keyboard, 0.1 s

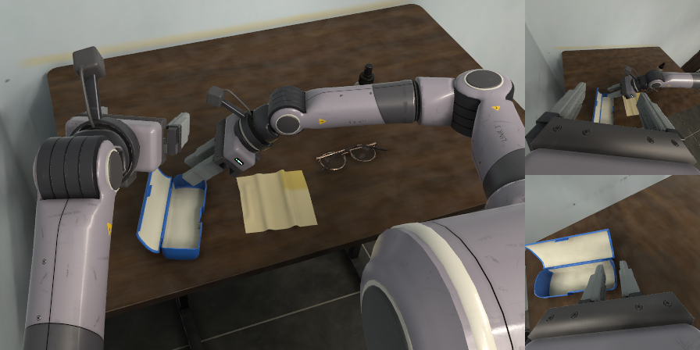R -99 741 698, -75 66 0, 0 0 100, 27. L -135 486 534, 9 50 86, 100 -2 -9, 92. Camera 790, 2 73 68, 100 -3 0

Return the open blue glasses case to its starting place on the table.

R> a3 f5 x1
